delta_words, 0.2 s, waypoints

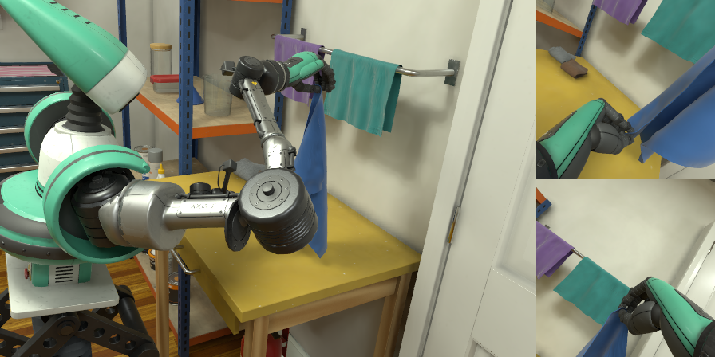R 125 206 1050, 59 62 52, 47 -78 41, 0, tips 16 45 122, 21 56 125, 4 54 124, -12 51 122, -27 53 109. L 80 528 1068, 92 37 -14, -16 1 -99, 0, tips 16 -39 125, 22 -50 126, 4 -48 126, -13 -47 121, -28 -48 109. Base. Camera 1515, 3 38 92, 100 -7 0

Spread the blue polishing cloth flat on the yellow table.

R right 3t501507497i499492497m500499499r500500500l499502500 L left 3 up 11 away 9 cw 1t502480492i498511495m501505497r500500500l500499500 B500500500
